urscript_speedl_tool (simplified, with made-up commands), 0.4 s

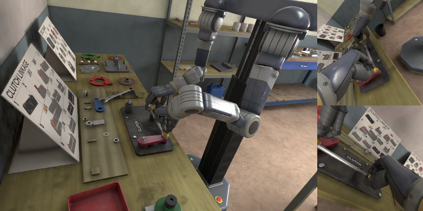R 36 482 761, -35 93 -14, -87 -38 -32, 14, tips 15 27 125, 15 67 125, 7 43 74, -10 40 66, -21 39 59. L 101 457 588, -1 100 2, 35 2 -94, 0, tips 15 -41 123, 24 -55 126, 6 -54 122, -10 -41 60, -22 -41 54. Base. Camera 527, 8 51 85, 99 -15 0

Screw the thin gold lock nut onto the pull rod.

right: speedl(in_tool([-0.002, -0.001, -0.001, 0.09, 0.00, 0.00]), a=5)
right: rq_move(242)
right: set_thumb([0.000, 0.014, -0.001])
right: set_index([0.001, -0.013, 0.000])
right: set_middle([0.000, 0.000, 0.000])
right: set_ring([0.000, 0.000, 0.000])
right: set_little([0.000, 0.000, 0.000])
left: speedl(in_tool([0.000, 0.000, 0.000, 0.00, 0.00, 0.00]), a=5)
left: rq_move(254)
left: set_thumb([0.000, 0.000, 0.000])
left: set_index([0.000, 0.000, 0.000])
left: set_middle([0.000, 0.000, 0.000])
left: set_ring([0.000, 0.000, 0.000])
left: set_little([0.000, 0.000, 0.000])
set_base([0.000, 0.000, 0.000])
